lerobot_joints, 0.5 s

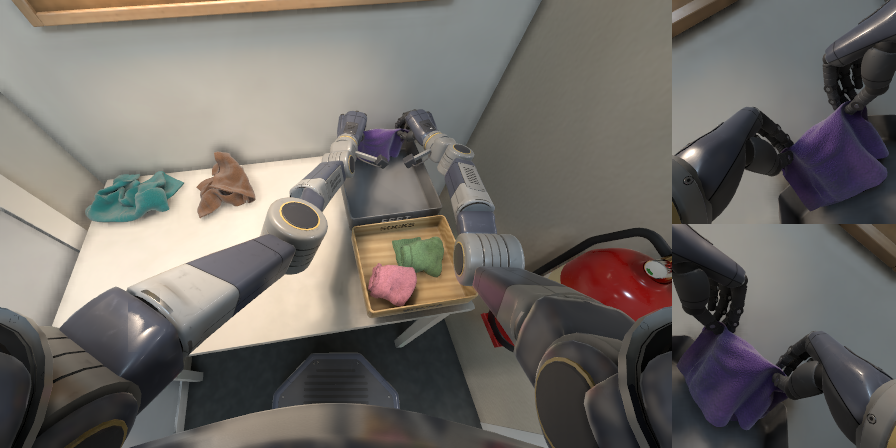R joints 12 51 -9 24 106 -29 -104, 796 -202 945, 64 25 -72, 68 25 69, 3, tips 19 38 124, 22 57 127, 4 54 126, -12 48 122, -28 50 109. L joints -28 63 78 7 -54 17 -19, 789 -76 948, 67 -17 -72, -70 17 -69, 2, tips 14 -37 124, 22 -53 126, 4 -54 126, -13 -47 122, -28 -49 110. Torso joints 661. Base. Head 0 58. Camera 105 -1 1507, 53 0 -85, 0 -100 0
{"right_j1.pos": 11.8, "right_j2.pos": 50.9, "right_j3.pos": -9.4, "right_j4.pos": 24.5, "right_j5.pos": 106.0, "right_j6.pos": -28.7, "right_j7.pos": -104.4, "right_grip.pos": 3, "right_thumb_x.pos": 18.9, "right_thumb_y.pos": 37.9, "right_thumb_z.pos": 123.6, "right_index_x.pos": 21.6, "right_index_y.pos": 57.3, "right_index_z.pos": 126.6, "right_middle_x.pos": 4.2, "right_middle_y.pos": 54.0, "right_middle_z.pos": 126.1, "right_ring_x.pos": -12.2, "right_ring_y.pos": 47.5, "right_ring_z.pos": 121.9, "right_little_x.pos": -27.9, "right_little_y.pos": 49.5, "right_little_z.pos": 109.4, "left_j1.pos": -27.9, "left_j2.pos": 63.3, "left_j3.pos": 78.3, "left_j4.pos": 7.5, "left_j5.pos": -54.2, "left_j6.pos": 17.1, "left_j7.pos": -18.9, "left_grip.pos": 2, "left_thumb_x.pos": 13.9, "left_thumb_y.pos": -37.0, "left_thumb_z.pos": 123.9, "left_index_x.pos": 22.1, "left_index_y.pos": -53.4, "left_index_z.pos": 126.4, "left_middle_x.pos": 4.2, "left_middle_y.pos": -53.7, "left_middle_z.pos": 126.5, "left_ring_x.pos": -13.0, "left_ring_y.pos": -47.1, "left_ring_z.pos": 121.8, "left_little_x.pos": -27.8, "left_little_y.pos": -49.4, "left_little_z.pos": 109.5, "t1.pos": 660.9, "forward.pos": 0.0, "left.pos": 0.0, "turn_left.pos": 0.0, "pan.pos": -0.1, "tilt.pos": 58.0}

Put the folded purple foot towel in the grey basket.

{"right_j1.pos": 15.0, "right_j2.pos": 46.7, "right_j3.pos": -16.1, "right_j4.pos": 32.0, "right_j5.pos": 98.3, "right_j6.pos": -26.8, "right_j7.pos": -92.0, "right_grip.pos": 0, "right_thumb_x.pos": 17.0, "right_thumb_y.pos": 53.5, "right_thumb_z.pos": 117.7, "right_index_x.pos": 20.4, "right_index_y.pos": 44.0, "right_index_z.pos": 121.5, "right_middle_x.pos": 4.5, "right_middle_y.pos": 48.0, "right_middle_z.pos": 123.2, "right_ring_x.pos": -12.0, "right_ring_y.pos": 47.7, "right_ring_z.pos": 121.4, "right_little_x.pos": -28.0, "right_little_y.pos": 49.5, "right_little_z.pos": 109.4, "left_j1.pos": -35.2, "left_j2.pos": 60.7, "left_j3.pos": 74.8, "left_j4.pos": 18.8, "left_j5.pos": -55.4, "left_j6.pos": 10.7, "left_j7.pos": -10.3, "left_grip.pos": 0, "left_thumb_x.pos": 17.3, "left_thumb_y.pos": -54.2, "left_thumb_z.pos": 117.6, "left_index_x.pos": 19.6, "left_index_y.pos": -40.8, "left_index_z.pos": 121.3, "left_middle_x.pos": 4.7, "left_middle_y.pos": -46.4, "left_middle_z.pos": 122.6, "left_ring_x.pos": -12.9, "left_ring_y.pos": -47.7, "left_ring_z.pos": 121.7, "left_little_x.pos": -27.8, "left_little_y.pos": -49.4, "left_little_z.pos": 109.5, "t1.pos": 661.0, "forward.pos": 0.0, "left.pos": -0.1, "turn_left.pos": 0.0, "pan.pos": -0.1, "tilt.pos": 58.0}
